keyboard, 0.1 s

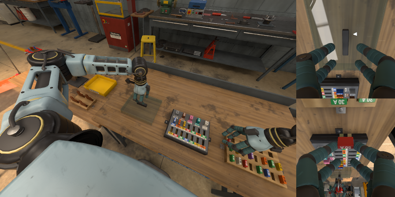R 364 472 126, -41 89 18, -41 0 -91, 25, tips 18 -21 131, 19 21 131, -19 17 130, -19 -17 130. L -37 474 366, 0 100 0, 42 0 91, 38, tips 19 27 131, 19 -27 131, -19 -27 131, -19 27 131. Base. Camera 587, 0 79 61, 100 0 0

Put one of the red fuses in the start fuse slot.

R> a20 w14 x16 thumb 0 2 -1 index 0 -2 -1 middle 0 -2 -1 ring 0 2 -1 L> x1
